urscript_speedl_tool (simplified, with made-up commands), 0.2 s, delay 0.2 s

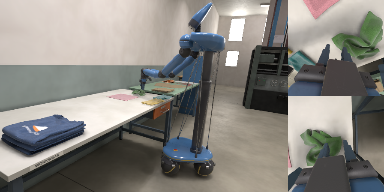R -6 353 2426, -33 93 17, 40 -3 92, 44. L 7 370 2240, 0 100 0, -28 0 96, 38. Base. Camera 1266, 1 20 98, 100 -7 0

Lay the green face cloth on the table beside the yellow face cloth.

right: speedl(in_tool([-0.028, -0.001, 0.072, 0.00, 0.00, 0.00]), a=5)
right: rq_move(135)
left: speedl(in_tool([-0.001, -0.002, 0.081, 0.00, 0.00, 0.00]), a=5)
left: rq_move(153)
set_base([0.000, 0.000, 0.00])
